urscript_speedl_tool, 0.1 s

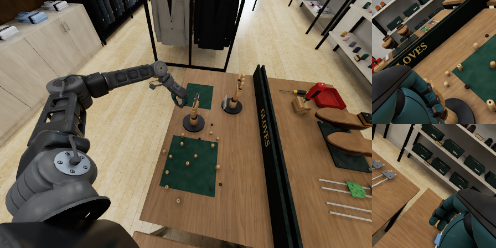R 484 399 -280, 0 100 1, 100 0 -6, 56, tips 15 11 124, 24 82 125, 6 82 125, -10 41 66. L -34 590 528, 3 100 -1, -94 3 33, 6, tips 17 -35 125, 24 -57 126, 6 -56 125, -10 -43 56. Base. Head 53 56. Camera 1522, 0 83 56, 100 0 0

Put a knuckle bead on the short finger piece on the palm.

speedl(in_tool([0.000, 0.000, 0.000, 0.00, 0.00, 0.00]), a=5) # right
rq_move(107) # right
set_thumb([0.000, 0.000, 0.000]) # right
set_index([0.000, 0.000, 0.000]) # right
set_middle([0.000, 0.000, 0.000]) # right
set_ring([0.000, 0.000, 0.000]) # right
speedl(in_tool([-0.003, -0.129, -0.190, 0.00, 0.00, 0.00]), a=5) # left
rq_move(255) # left
set_thumb([0.000, 0.000, 0.000]) # left
set_index([0.000, 0.000, 0.000]) # left
set_middle([0.000, 0.000, 0.000]) # left
set_ring([0.000, 0.000, 0.000]) # left
set_base([0.000, 0.000, 0.00])
set_head([0.00, 0.00])
